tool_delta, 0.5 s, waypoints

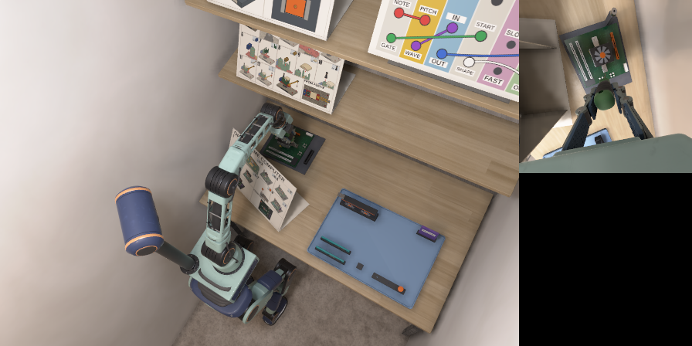R -176 1590 913, 13 98 17, 56 -21 80, 31. Base. Camera 1800, -18 89 42, 98 19 0

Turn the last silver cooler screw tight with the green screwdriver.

R504500506500500494493 B500500500
